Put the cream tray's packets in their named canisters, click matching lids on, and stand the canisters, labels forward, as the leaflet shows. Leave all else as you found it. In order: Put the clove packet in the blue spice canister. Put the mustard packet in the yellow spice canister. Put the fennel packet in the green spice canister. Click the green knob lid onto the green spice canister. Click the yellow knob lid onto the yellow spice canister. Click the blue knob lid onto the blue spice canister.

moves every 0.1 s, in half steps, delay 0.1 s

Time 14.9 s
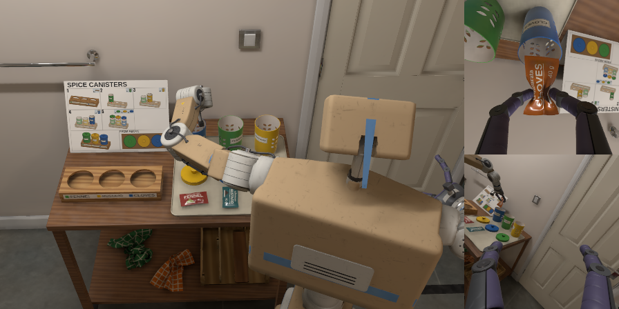C544 R646773507453507588578457546126t500426646i500574647e688781392 L464805622478572566405500469023t500520646i500480647e463756520

L502542516t500497499i500504498
L500556516i500503499
L498562512t500498499
L495564509i500503499
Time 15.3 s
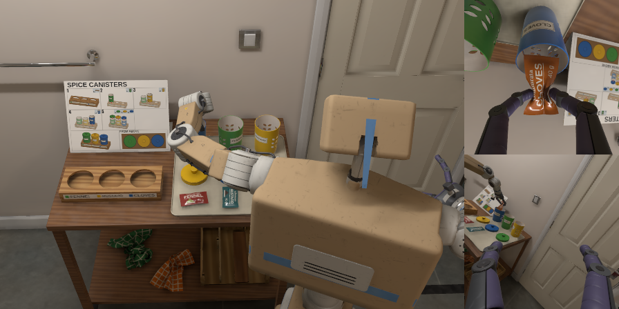C544 R646773507453507588578457546126t500426646i500574647e688781392 L463817625479572566405500469025t500521646i500479647e468760523

L493556505
L492538503t500498500i500502500
L496524501t500504500i500497500
L498510498t500510500i500491500
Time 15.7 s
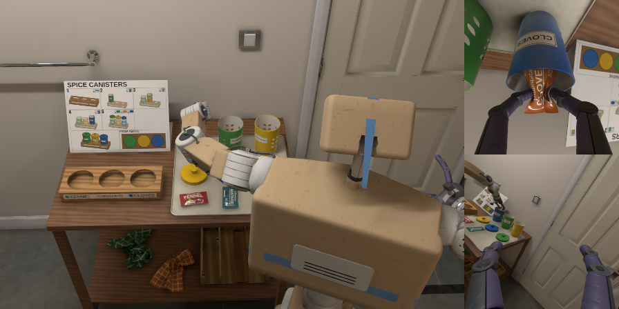C544 R646773507453507588578457546126t500426646i500574647e688781391 L462827627479572566405500469028t500523647i500477647e473763525

Lt500511499i500490499
Lt500509499i500490499
Lt500504500i500495500
Lt500501500i500498500
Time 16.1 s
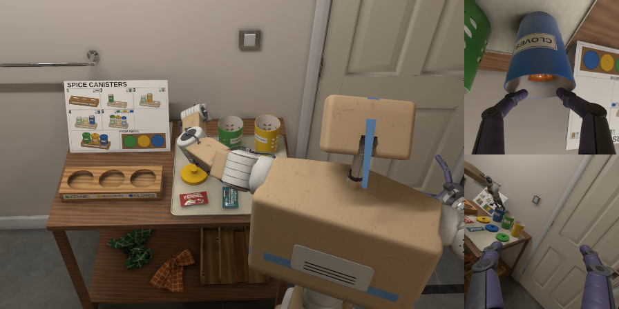C544 R646773507453507588578457546126t500426646i500574647e688781391 L461828627479572566405500469050t500534646i500467646e474764525

hold
hold
hold
hold
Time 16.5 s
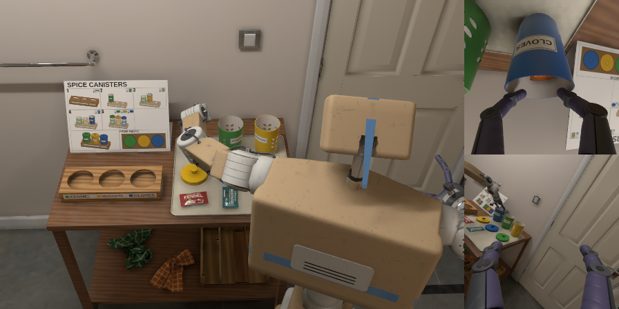C544 R646773507453507588578457546126t500426646i500574647e688781392 L461828627478572566405500469050t500534646i500467647e474764525

L503488494t500502500i500498500
L505482489t500503500i500497500
L507472479503496496500t500503500
L512464466505490489500t500505500i500494500
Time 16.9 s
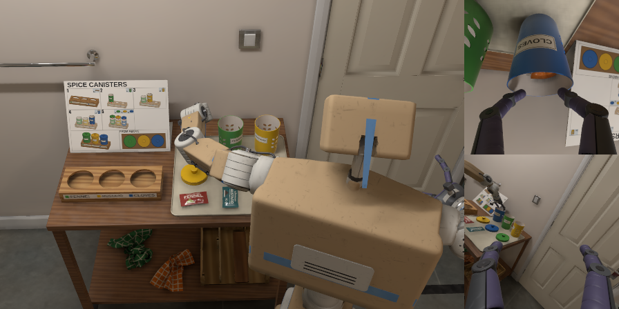C544 R646773507453507588578457546126t500426646i500574647e688781392 L462825625478571567405502468054t500536646i500465647e470763522

L521464445509478477500t500511500i500489500
L533472427513466462500
L541488412519454445500
L546502405521444433500
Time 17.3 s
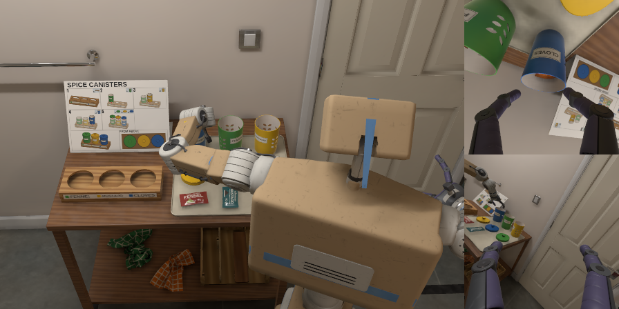C544 R646773507453507588578457546126t500426646i500574647e688781392 L469820611481570569419529449074t500546646i500455647e458765510

L549510399522438424500
L549514401522438424500
L551520398520436421500
L549526401518436419500e490542411
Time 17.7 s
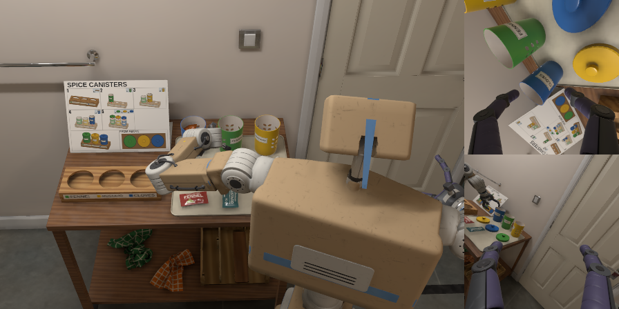C544 R646773507453507588578457546126t500426646i500574647e688781392 L480823590487567573476569432076t500547646i500454647e452771493

L546534407517436417500
L543540410515436417500
L539542414513438418500
L539548414513436416500
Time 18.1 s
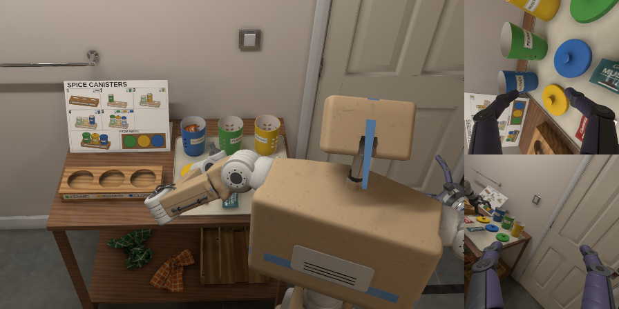C544 R646773507453507588578457546126t500426646i500574647e688781392 L489831572493566575549568445076t500547646i500454647e456783472

L539548414511436416500e570556386
L537548416509438418500e572540392
L536544423508444424500e568526404
L530538434506452435500
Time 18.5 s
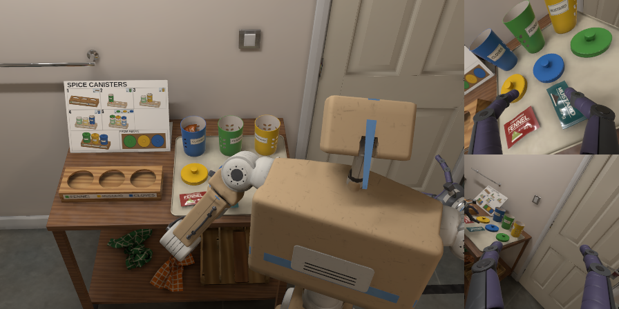C544 R646773507453507588578457546126t500426646i500574647e688781392 L498841555498563578595525482076t500547646i500454647e470792450

L520526453504468453500
L514516470502480469500
L506508485502490486500
L501502496501496496500
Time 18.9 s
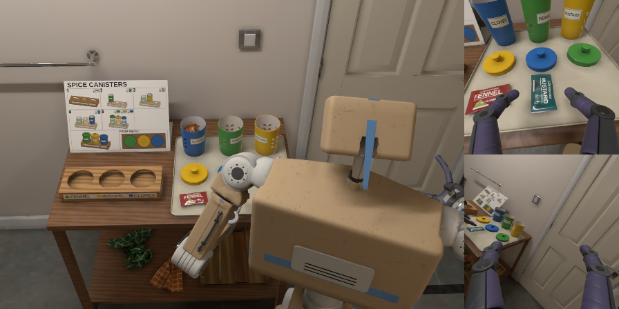C544 R646773507453507588578457545126t500426646i500574647e688781392 L502845548500562579600500500076t500547646i500454647e476792442

hold
hold
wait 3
L496498501
hold
